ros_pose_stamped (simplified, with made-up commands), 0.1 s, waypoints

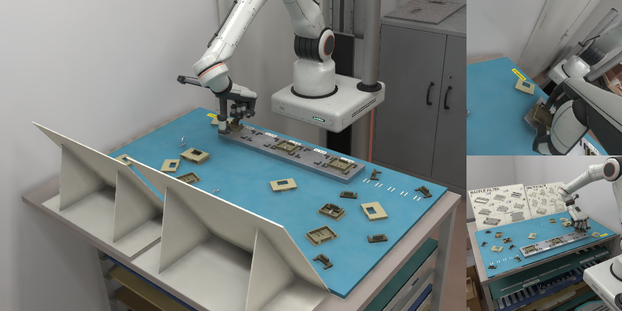R 489 -18 47, 0 -2 -100, -98 -21 1, 23, tips 23 36 155, 24 97 156, 9 64 89, -15 61 79, -31 59 72. Base. Camera 1700 1137 904, -63 -60 -50, -66 75 -7
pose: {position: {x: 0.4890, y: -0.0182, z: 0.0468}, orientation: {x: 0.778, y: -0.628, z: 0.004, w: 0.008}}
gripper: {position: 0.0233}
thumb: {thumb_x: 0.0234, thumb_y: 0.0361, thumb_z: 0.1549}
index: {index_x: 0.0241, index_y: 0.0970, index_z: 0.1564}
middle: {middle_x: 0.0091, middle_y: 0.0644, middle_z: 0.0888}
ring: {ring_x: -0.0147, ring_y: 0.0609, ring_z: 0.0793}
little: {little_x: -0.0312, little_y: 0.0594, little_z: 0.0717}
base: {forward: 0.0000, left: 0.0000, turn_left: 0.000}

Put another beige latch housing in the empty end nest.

pose: {position: {x: 0.4630, y: 0.0052, z: 0.0446}, orientation: {x: 0.720, y: -0.694, z: -0.004, w: 0.006}}
gripper: {position: 0.0072}
thumb: {thumb_x: 0.0237, thumb_y: 0.0420, thumb_z: 0.1530}
index: {index_x: 0.0247, index_y: 0.0922, index_z: 0.1551}
middle: {middle_x: 0.0091, middle_y: 0.0638, middle_z: 0.0897}
ring: {ring_x: -0.0150, ring_y: 0.0614, ring_z: 0.0790}
little: {little_x: -0.0304, little_y: 0.0590, little_z: 0.0721}
base: {forward: 0.0000, left: 0.0001, turn_left: 0.000}
